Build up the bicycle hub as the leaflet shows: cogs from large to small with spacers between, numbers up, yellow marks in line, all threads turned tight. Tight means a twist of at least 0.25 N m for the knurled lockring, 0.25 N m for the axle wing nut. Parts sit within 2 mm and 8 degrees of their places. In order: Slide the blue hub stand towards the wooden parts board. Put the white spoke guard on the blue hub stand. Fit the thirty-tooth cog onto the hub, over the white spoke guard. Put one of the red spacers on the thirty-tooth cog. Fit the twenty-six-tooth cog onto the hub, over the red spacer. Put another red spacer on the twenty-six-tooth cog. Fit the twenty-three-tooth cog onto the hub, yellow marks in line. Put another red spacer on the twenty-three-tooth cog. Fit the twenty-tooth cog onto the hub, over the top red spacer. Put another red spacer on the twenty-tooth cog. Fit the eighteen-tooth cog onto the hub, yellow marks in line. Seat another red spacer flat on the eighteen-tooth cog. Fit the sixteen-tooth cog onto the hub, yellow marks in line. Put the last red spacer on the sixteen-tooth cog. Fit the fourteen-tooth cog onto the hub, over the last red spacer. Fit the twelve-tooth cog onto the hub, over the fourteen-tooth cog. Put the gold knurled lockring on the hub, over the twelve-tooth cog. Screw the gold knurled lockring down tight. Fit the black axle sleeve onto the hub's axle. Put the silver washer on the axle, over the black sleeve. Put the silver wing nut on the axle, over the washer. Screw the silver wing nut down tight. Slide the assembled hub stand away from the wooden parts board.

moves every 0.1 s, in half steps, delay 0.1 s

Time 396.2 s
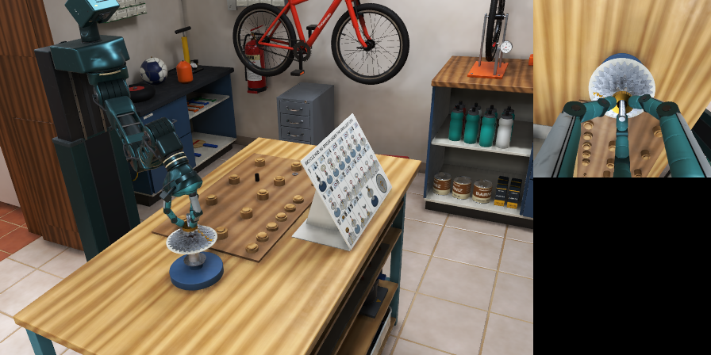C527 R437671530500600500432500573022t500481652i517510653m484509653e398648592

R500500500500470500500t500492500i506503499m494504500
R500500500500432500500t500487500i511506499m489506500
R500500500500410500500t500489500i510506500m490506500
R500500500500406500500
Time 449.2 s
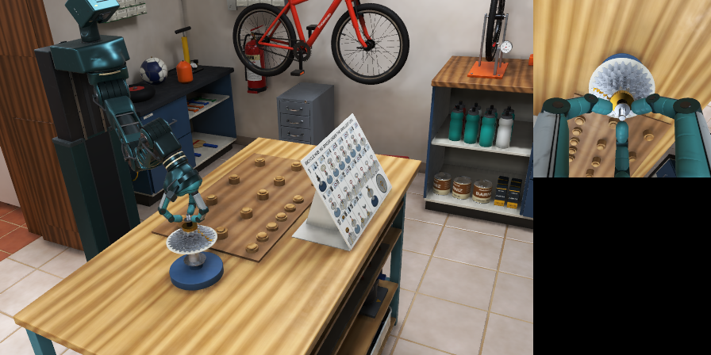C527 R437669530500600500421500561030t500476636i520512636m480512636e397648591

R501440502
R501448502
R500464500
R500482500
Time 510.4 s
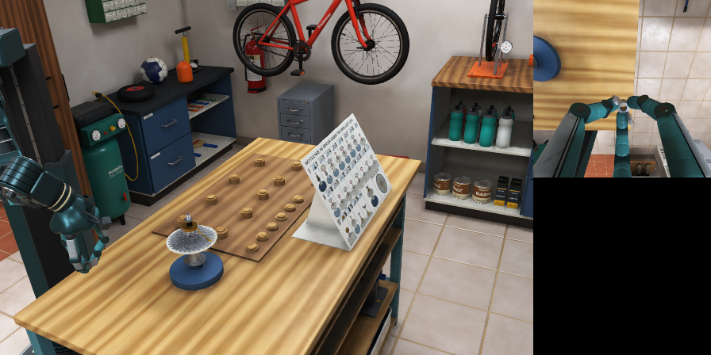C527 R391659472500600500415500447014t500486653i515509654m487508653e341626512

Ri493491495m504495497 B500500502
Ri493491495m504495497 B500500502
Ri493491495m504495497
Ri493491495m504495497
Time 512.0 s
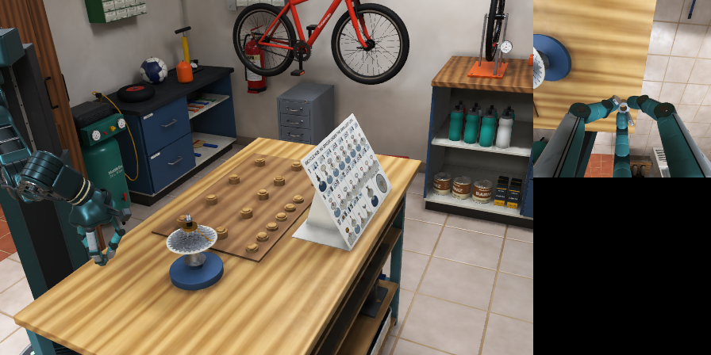C527 R398658478500600500419500442014t500486653i515509654m487508653e347626515

Ri493491495m504495497 B500500515
Ri493491495m504495497 B500500516
Ri493491495m504495497 B500500517
Ri493491495m504495497 B500500517
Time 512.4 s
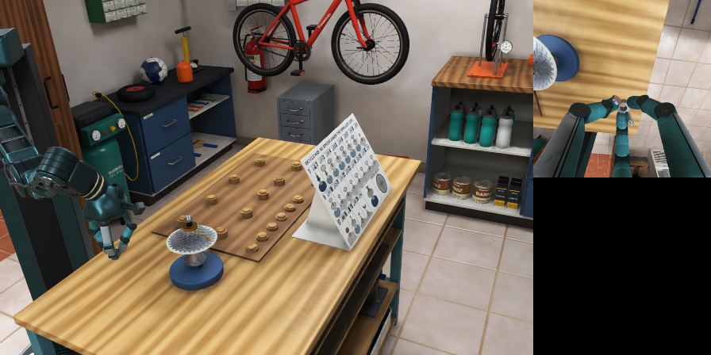C527 R405659483500600500422500438014t500486653i515509653m487508652e350626518

Ri493491495m504495497 B500500517
Ri493491496m504495498 B500500517
Ri493491496m504495498 B500500518
Ri493491496m504495498 B500500518
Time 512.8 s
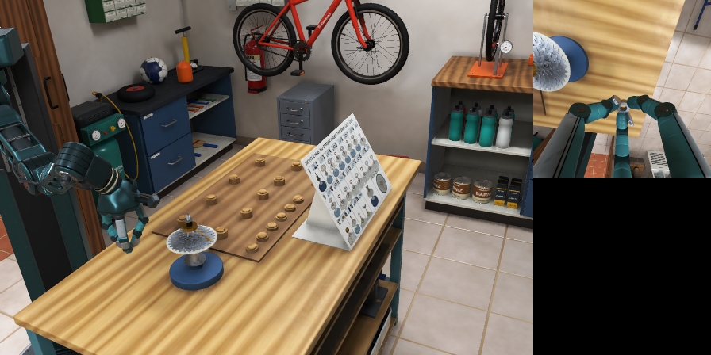C527 R410659489500600500425500434014t500486653i515509653m487508652e354626521

Ri492491495m504495497 B500500518
Ri492491495m504495497 B500500517
Ri492491495m504495497 B500500517
Ri492491496m504495498 B500500517
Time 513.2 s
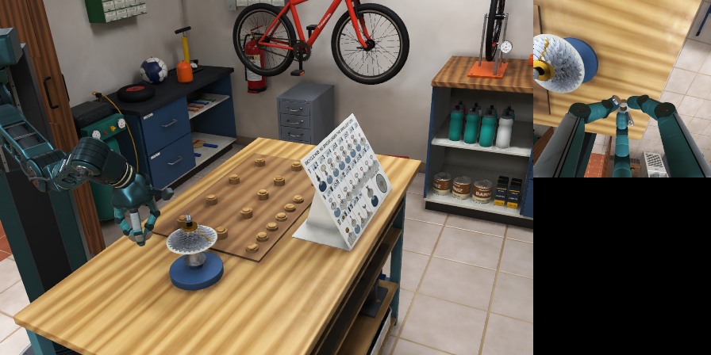C527 R416659496500600500429500430014t500486653i515509653m487508652e358626524

Ri492491496m504495498 B500500516
Ri492491496m504495498 B500500515
Ri492491495m504495498 B500500514
Ri492491495m504495498 B500500514
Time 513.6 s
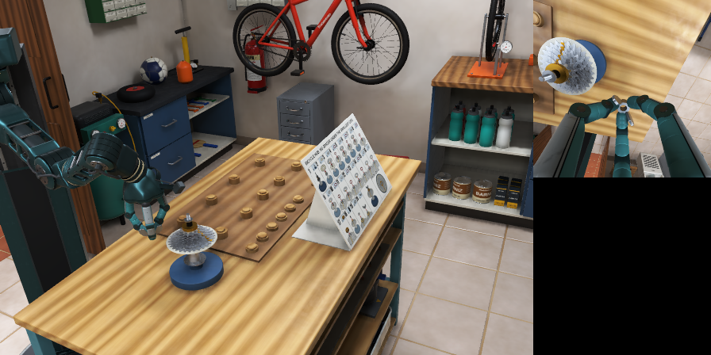C527 R421659502500600500432500426014t500486653i515509654m487508653e362626528

Ri492491495m504495497 B500500513
Ri493491495m504495497 B500500512
Ri493491495m504495497 B500500511
Ri493491495m504495498 B500500509
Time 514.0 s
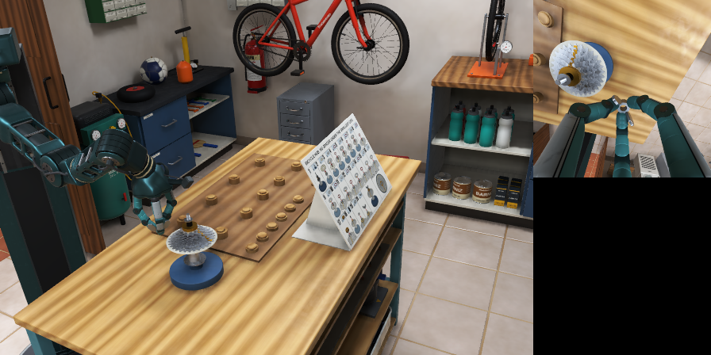C527 R424659507500600500435500424014t500486653i515509654m487508652e365626530

Ri493491495m504495497 B500500508
Ri493491495m504495497 B500500506
Ri493491495m504495497 B500500505
Ri493491496m504495498 B500500504
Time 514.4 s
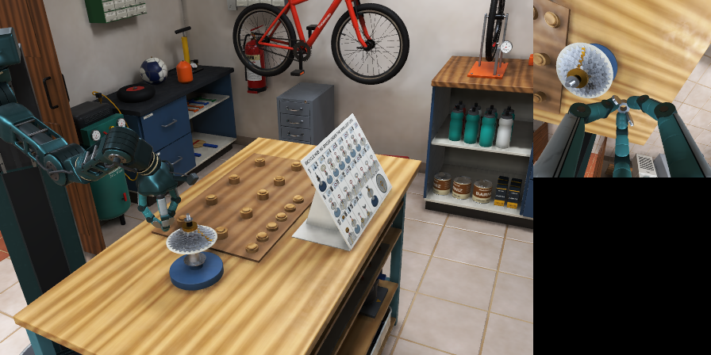C527 R426659509500600500437500422014t500486653i515509653m487508652e366626532

Ri493491496m504495498
Ri493491496m504495498 B500500503
Ri492491495m504495497 B500500513
Ri492491495m504495497 B500500529
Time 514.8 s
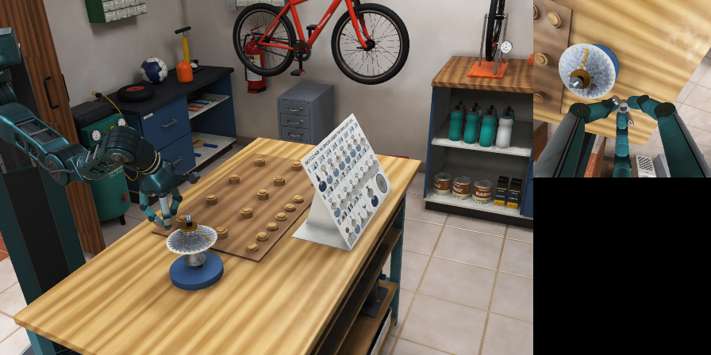C527 R427658511500600500438500422014t500487653i515509653m487508652e367626533

R502500504i492491495m504495497 B500500543
Ri492491496m504495498 B500500547
Ri492491496m504495498 B500500539
Ri492491496m504495498 B500500521
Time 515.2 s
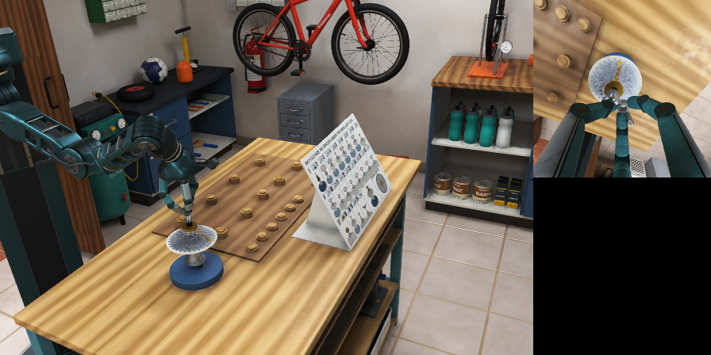C527 R438659529500600500448500415014t500487653i515509653m487508652e374626541

Ri492491495m504495498
R495498493i492491495m504495498
Ri492491495m504495498
Ri493491495m505495497
